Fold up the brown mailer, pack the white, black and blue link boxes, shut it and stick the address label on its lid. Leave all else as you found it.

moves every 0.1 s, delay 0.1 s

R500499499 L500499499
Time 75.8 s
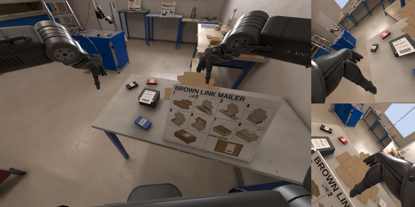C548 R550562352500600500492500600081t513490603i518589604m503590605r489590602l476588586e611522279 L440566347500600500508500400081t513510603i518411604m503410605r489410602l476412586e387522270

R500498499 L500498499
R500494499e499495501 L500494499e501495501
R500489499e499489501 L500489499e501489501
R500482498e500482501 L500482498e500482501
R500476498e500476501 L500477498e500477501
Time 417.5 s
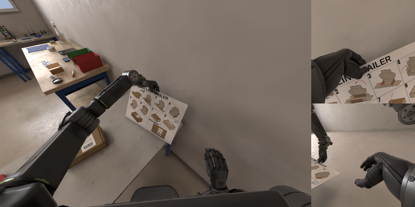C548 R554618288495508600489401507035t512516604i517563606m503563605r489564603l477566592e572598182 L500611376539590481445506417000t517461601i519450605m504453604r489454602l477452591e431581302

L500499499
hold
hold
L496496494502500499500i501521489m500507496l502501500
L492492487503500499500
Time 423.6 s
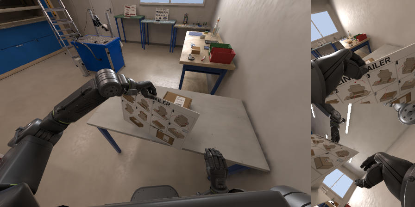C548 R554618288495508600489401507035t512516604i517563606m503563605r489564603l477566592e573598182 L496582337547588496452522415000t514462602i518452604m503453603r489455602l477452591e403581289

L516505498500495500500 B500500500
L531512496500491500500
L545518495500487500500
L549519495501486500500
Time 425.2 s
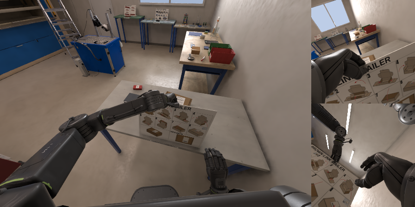C547 R554618288495508600489401507035t512516604i517563606m503563605r489564603l477566592e572598183 L526604345544589504476516404000t514461601i518452605m503453604r489455602l477452591e429587299

L508515536494500502500
L507513530495500501500e520492507
L504510521r500501500e514494505
L502507513m499507495r500499500e509496503
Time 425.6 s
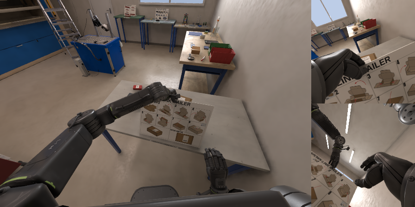C548 R554618288495508600489401507035t512516604i517563606m503563605r489564603l477566592e572598182 L528609357543590496476508403000t514461601i517451605m505453604r490455603l477452591e436584302

L500504506500499500500
hold
Lt497481489m501507496r500505498l501500500
hold
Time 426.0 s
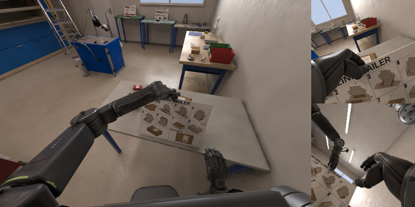C548 R554618288495508600489401507035t512516604i517563606m503563605r489564603l477566592e572598182 L529611360543590495476506403000t514461601i517451605m503453603r490454603l477452591e438583302

hold
Lt495487494i500518491m500506497r500501500
Lt495491496i500516492m500505497r501500500
Lt497496498i500508497m500502499r500500499
Lt500500499i500501500m501500500r500501500
Lt500501500i500499500m500499500r499500500l500499500
Lt500502500i500499500m500498500r500499500l500498500
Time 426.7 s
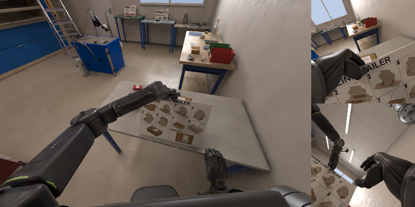C548 R554618288495508600489401507035t512516604i517563606m503563605r489564603l477566592e572598182 L529611360543590496476507403000t514463601i517449605m505451604r489455603l477451591e438583302

Li500499500m500498500r500497500l500497500
Lt499503501i500498500m500498500r500497500l500496500
Lt499502500
Lm500500499
Lt500507501i500497500m500497500r500493500l500495500
Lt500509502i501498500m499496501r500492500
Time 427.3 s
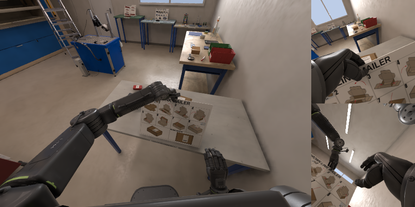C548 R554618288495508600489401507035t512516604i517563606m503563605r489564603l477566592e572598182 L529611360543590496476507403005t513466602i516447605m504449604r489451603l477447591e438583302

Lt500509502i501498500
Lt499507502m499497501l500498500
Lt499507501i500497500m500496501r500496500l500496500
Li500497500
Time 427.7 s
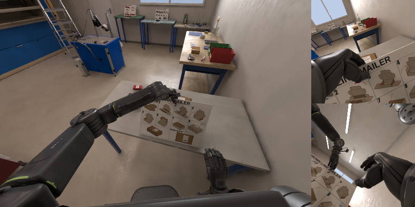C548 R554618288495508600489401507035t512516604i517563606m503563605r489564603l477566592e572598182 L529611360543590496476507403018t513475604i517444605m503445605r489444603l477442591e438583302

Lm500497500
hold
L500493499t500503500i500497500m500497500r500498500l500498500
L500482499
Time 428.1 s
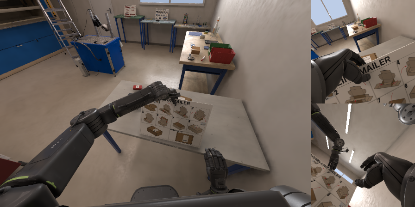C548 R554618288495508600489401507035t512516604i517563606m503563605r489564603l477566592e572598182 L529611360543590496476507403026t512480604i517442605m503441605r489441603l477439591e438583302

Rt500497500i500503499m500503500r500503500l500502500 L500470499t500504500i500496500m500496500r500496500l500496500
L499464499
Rt500496500i500504500m500504500r500504500l500504500 L493464497500501501500t500505500i500496500m500495500r500495500l500495500
Rt500497500i500503500m500503500 L482468492501503501500m500497500
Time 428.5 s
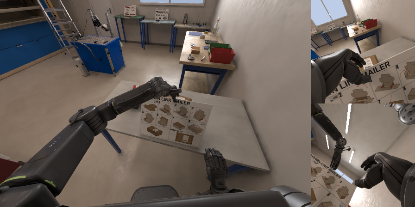C548 R554618288495508600489401507037t512515604i517564605m503564605r489565603l477566592e572598182 L529605360543590496476507403032t512483604i517438605m503438605r489438603l477436591e438580304

Rt500495500i500504500m500505500r500504500l500505500 L470474488502505501500t500505500i500495500m500496500r501496500l500496500
L461482484503506500500m500497500l500497500e459494494
Rt500496500i500504500m500504500r500504500l500504500 L457489481503506501500t500504500i500496500m500496500r500496500l500496500
Rt500496500i500504500m500503500r500504500l500503500 L454494479503507501500t500504500i500496500m500496500r500496500l500498500
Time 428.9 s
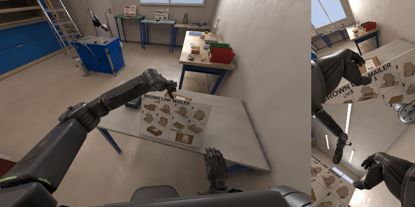C548 R554618288495508600489401507048t512509604i517569605m503570605r489570603l476572592e572598182 L522594357542591496472509404043t512488604i517433605m503433605r490433603l477431591e430577304

Rt500496500i500504500m500504500r500504500l501502499 L454497478502507501500t501505500i500496500m500496500r500496500l500496500
Rt500496500i500504500m500504500r500504500l501502499 L454498478502507501500i500496500m500496500r500496500l500496500
Rt500496500i500504500m500504500r500504500l500504499 L454498478502506501500t500504500i500496500m500496500r500496500l500498500
Rt500496500i500504500m501504500r500504500l499506498 L454498478502506501500t500504500i500496500m500496500r500496500l501499500
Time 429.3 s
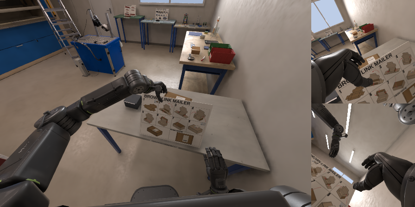C548 R554618288495508600489401507056t512505604i517574605m503574605r489574603l478574592e572598182 L507593350541591497465512407052t513493604i517428605m503428605r490428603l477426591e415577298

Rt500496500i500504500m501504500r500504499l499506498 L453498478502506501500t500504500i500496500m500496500r500496500l500497499
Rt500496500i500504500m500504500r500504499l499505498 L453499478502507501500t500504500i500496500m500496500r500496500l500495499
Rt500495500i500504500m500504500r500504500l500504498 L454498478502507501500t500504500i500496500m500496500r500496499l500496498
Rt500496500i500504500m500504500r500504500l500503498 L454498478502507501500t500505500i500496500m500496500r500496499l500496498
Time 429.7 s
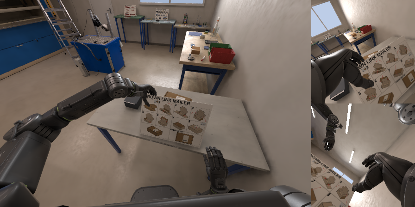C547 R554618288495508600489401507066t512500605i518579605m504579605r489579602l477580590e573598182 L492592343539592497459515410061t513497604i517423605m503424605r490423603l477422591e401577289

Rt501495500i500504500m500505500r500504500l500504498 L454498478503506501500t500504500i500497500m500496500r500496500e461488463
Ri500503500r500504500l499505498 L454498478502506501500t500504500i500496500m500496500r500496500l499495498
Ri500502500 L462498481502505501500l499495498
Rt500499500 L476499488
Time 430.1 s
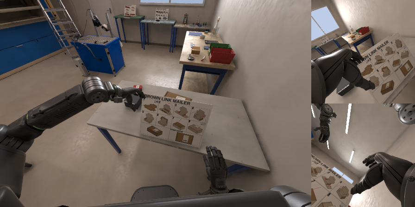C547 R554618288495508600489401507077t513494604i518584605m503584606r489584602l477582589e573598182 L477591337538592497453517413072t513503604i517419605m503419605r490418602l477421590e388573277

hold
hold
hold
hold
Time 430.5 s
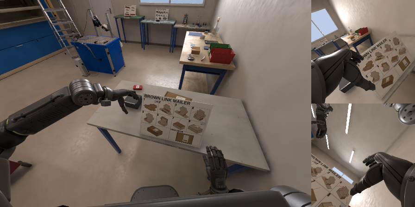C547 R554618288495508600488401507079t513493604i518585605m503585605r489586602l476585587e573598183 L471591334538593497450518415075t512504604i518417605m503417605r490417602l476417588e384572272

hold
hold
hold
L500500499
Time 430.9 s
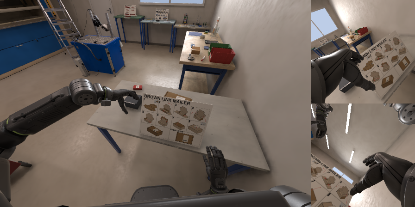C547 R554618288495508600488401507079t513493604i518585605m503585605r489586602l476585587e573598183 L471591334538593497450517415075t512504604i518417605m503417605r490417602l476417588e384572272

hold
hold
hold
L500499499
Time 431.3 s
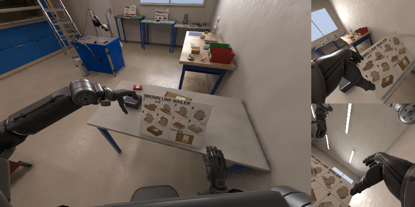C547 R554618288495508600489401507079t513493604i518585605m503585605r489586602l476585587e573598182 L471591334538593497450517415075t512504604i518417605m503417605r490417602l476417588e384572272

done
